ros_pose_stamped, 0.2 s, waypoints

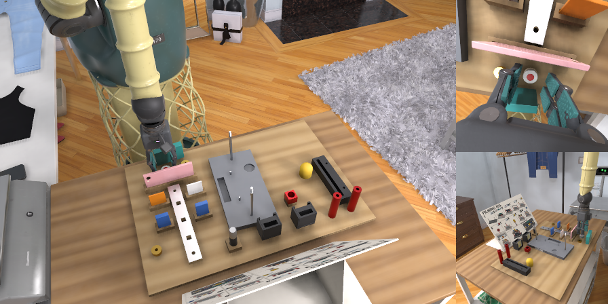R 496 -164 65, -1 -1 -100, -34 -94 1, 48. Base. Camera 1250 -379 894, -59 35 -73, 55 84 -4
pose: {position: {x: 0.4957, y: -0.1643, z: 0.0654}, orientation: {x: 0.985, y: -0.171, z: -0.003, w: 0.003}}
gripper: {position: 0.0477}
base: {forward: 0.0000, left: 0.0000, turn_left: 0.000}

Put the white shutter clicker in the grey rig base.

pose: {position: {x: 0.4944, y: -0.1628, z: 0.0612}, orientation: {x: 0.985, y: -0.171, z: 0.001, w: 0.002}}
base: {forward: 0.0001, left: 0.0000, turn_left: 0.000}
